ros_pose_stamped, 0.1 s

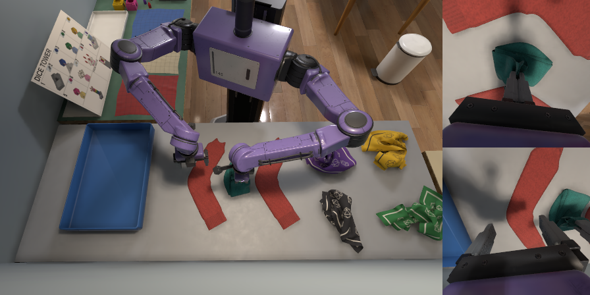R 499 -9 912, 1 0 -100, -52 85 0, 92. L 460 173 856, 0 0 -100, -91 -41 0, 5. Base. Camera 746 230 1757, -38 -18 -91, -40 91 -1
right_pose: {position: {x: 0.4990, y: -0.0091, z: 0.9123}, orientation: {x: -0.270, y: 0.963, z: 0.001, w: 0.005}}
right_gripper: {position: 0.0924}
left_pose: {position: {x: 0.4605, y: 0.1729, z: 0.8563}, orientation: {x: -0.839, y: 0.544, z: 0.003, w: 0.001}}
left_gripper: {position: 0.0048}
base: {forward: 0.0000, left: 0.0000, turn_left: 0.000}

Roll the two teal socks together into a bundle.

right_pose: {position: {x: 0.4987, y: -0.0089, z: 0.9125}, orientation: {x: -0.270, y: 0.963, z: 0.000, w: 0.005}}
left_pose: {position: {x: 0.4430, y: 0.1662, z: 0.8371}, orientation: {x: -0.827, y: 0.563, z: 0.001, w: -0.003}}
left_gripper: {position: 0.0025}
